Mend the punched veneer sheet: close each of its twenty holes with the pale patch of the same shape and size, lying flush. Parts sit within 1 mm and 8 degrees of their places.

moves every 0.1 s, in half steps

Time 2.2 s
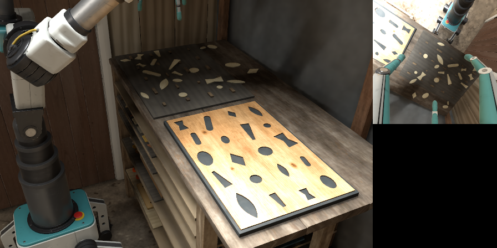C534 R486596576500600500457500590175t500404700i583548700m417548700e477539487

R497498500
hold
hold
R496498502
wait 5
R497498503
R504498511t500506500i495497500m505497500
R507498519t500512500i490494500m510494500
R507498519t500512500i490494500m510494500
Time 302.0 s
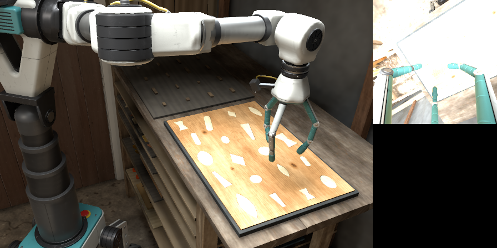C534 R561641441498600497559504581080t500454699i540523700m460523700e475556412

hold
hold
hold
hold
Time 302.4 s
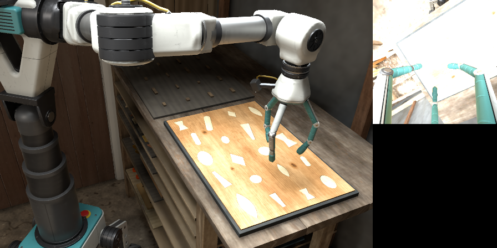C534 R561641441498600497559504581080t500454699i540523700m460523700e475556412

R499498502
hold
hold
hold
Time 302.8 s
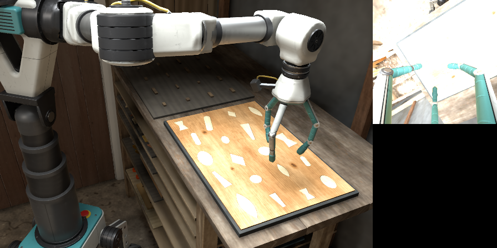C534 R561641441498600497559504581080t500454699i540523700m460523700e475556412

done
